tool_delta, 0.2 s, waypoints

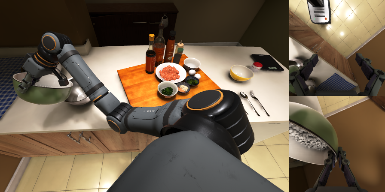R -449 337 297, -74 59 -31, -2 -49 -87, 6. L -483 260 -91, 0 100 0, -67 0 -74, 106. Camera 639, 0 79 61, 100 0 0

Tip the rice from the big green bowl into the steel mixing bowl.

R495505501500498499494 L501499499500500500500
